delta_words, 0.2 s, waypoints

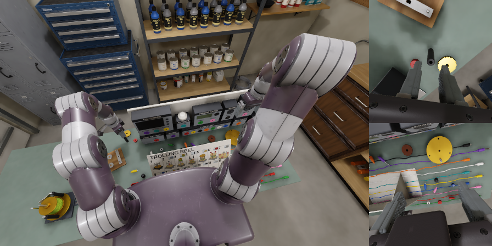R 305 543 412, 0 100 0, 98 0 22, 94. L -399 780 422, 0 100 0, -70 0 71, 32. Base. Camera 895, 0 84 54, 100 0 0

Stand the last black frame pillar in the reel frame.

L left 1 down 23 tipaway 0 B500500500
